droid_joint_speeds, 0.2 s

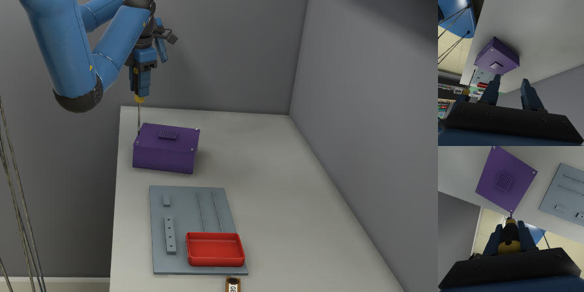R joints -42 20 102 0 -113 -144, 435 105 238, 10 9 -99, 12 -99 -8, 31. L joints 27 32 74 39 -113 -101, 588 329 247, 11 -59 -80, 99 7 9, 44. Torso joints 842. Base. Camera -185 -1236 735, 51 76 -40, 85 -51 11

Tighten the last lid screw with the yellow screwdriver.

[-0.01, -0.03, 0.04, 0.03, 0.01, -1.46, 1.00, 0.00, 0.00, 0.00, 0.00, 0.00, 0.00, 0.53, 0.000, 0.000, 0.000, 0.00]
